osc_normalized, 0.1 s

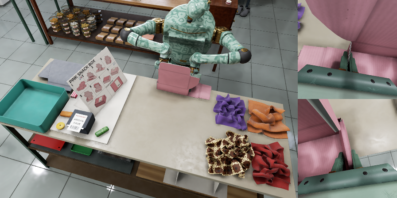R 549 -115 831, 43 -1 -90, -5 -100 -1, 25. L 609 91 835, 65 -4 -76, -9 -100 -3, 3. Base. Camera 1585 67 1927, -60 -16 -78, -25 97 0

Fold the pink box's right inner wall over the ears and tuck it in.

[0.000, 0.000, 0.000, 0.000, 0.000, 0.000, 0.85, 0.000, 0.000, 0.000, 0.000, 0.000, 0.000, 1.00, 0.000, 0.000, 0.000]
